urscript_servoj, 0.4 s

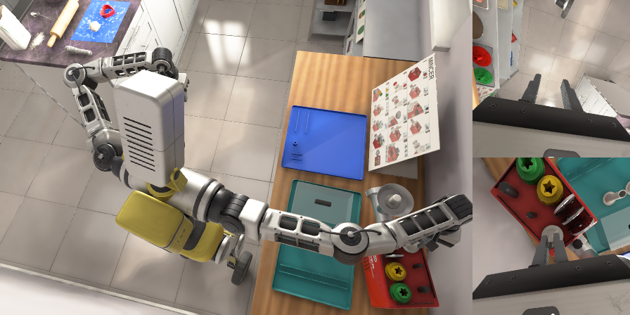R joints -18 101 7 43 -85 101 -44, 225 -729 1088, -25 1 -97, 4 100 0, 12. L joints 113 52 -98 114 -73 94 -103, 389 204 1125, 0 0 -100, -27 96 0, 40. Torso joints 479. Base. Camera -114 -379 2076, 34 25 -90, 43 -90 -9
servoj([-0.3091, 1.7644, 0.1198, 0.7442, -1.4797, 1.7612, -0.7637]) # right
rq_move(228) # right
servoj([1.9774, 0.9149, -1.7099, 1.9834, -1.2704, 1.6404, -1.8048]) # left
rq_move(162) # left
set_torso([0.479])
set_base([0.000, 0.000, 0.0000])

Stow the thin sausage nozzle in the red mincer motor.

servoj([-0.3068, 1.7473, 0.1112, 0.7577, -1.4847, 1.7423, -0.7529]) # right
rq_move(255) # right
servoj([1.9775, 0.9139, -1.7099, 1.9831, -1.2704, 1.6405, -1.8042]) # left
set_base([0.000, 0.000, -0.0001])
